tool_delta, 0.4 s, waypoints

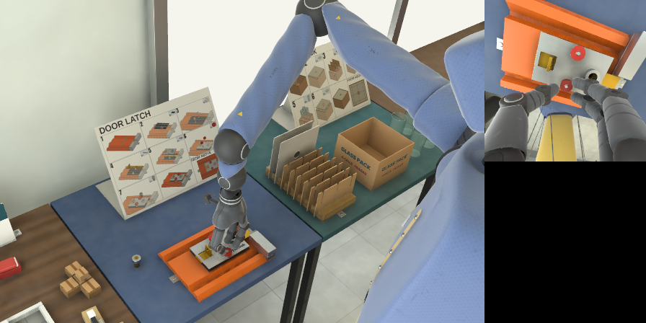R 42 1211 1086, 1 100 0, 59 -1 80, 22, tips 0 -23 176, 15 21 178, -15 22 178. Base. Camera 1283, 4 64 77, 100 -7 0

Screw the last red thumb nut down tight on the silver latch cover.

R497500500500500411500t500500500i500500500m500500500 B499500500
